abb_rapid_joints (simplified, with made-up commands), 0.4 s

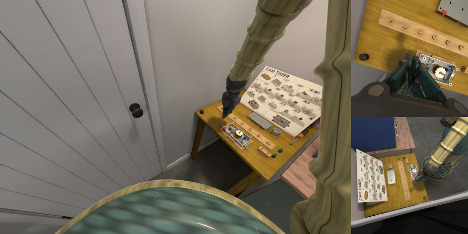R joints 147 -11 -2 115 2 -24 49, 704 -210 917, 15 -15 -98, -72 -69 0, 6. Torso joints 564. Camera 130 14 1414, 69 12 -72, 17 -98 0
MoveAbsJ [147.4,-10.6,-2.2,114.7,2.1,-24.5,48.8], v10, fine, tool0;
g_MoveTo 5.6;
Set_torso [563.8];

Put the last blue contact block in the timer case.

MoveAbsJ [152.9,-6.9,-5.8,124.0,0.4,-21.3,45.5], v300, fine, tool0;
g_MoveTo 0.0;
